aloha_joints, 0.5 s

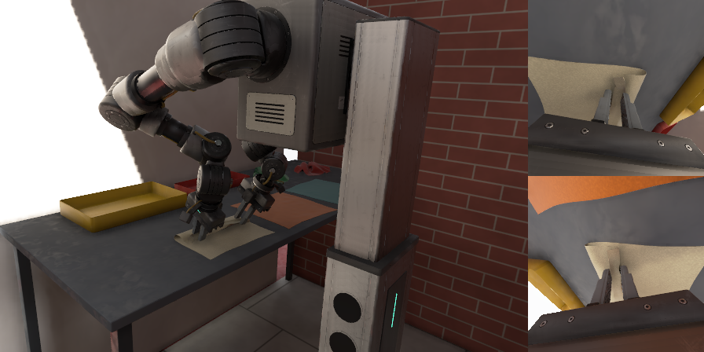R joints 72 3 -132 123 -68 -66 119, 355 -86 27, 46 18 -87, -88 0 -47, 18. L joints 73 1 -133 122 -69 -66 122, 355 85 27, 46 -17 -87, 88 0 47, 18. Torso joints 804. Base. Camera -392 718 448, 62 -75 -25, -76 -64 4
[1.279, 0.020, -2.327, 2.135, -1.196, -1.148, 2.135, 0.17, 1.262, 0.055, -2.295, 2.139, -1.195, -1.159, 2.086, 0.16, 0.804, 0.000, 0.000, 0.000]

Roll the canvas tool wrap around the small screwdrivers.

[1.267, 0.157, -2.166, 2.166, -1.115, -0.942, 1.908, 0.25, 1.293, 0.146, -2.203, 2.169, -1.068, -0.935, 1.901, 0.27, 0.805, 0.000, 0.000, 0.000]
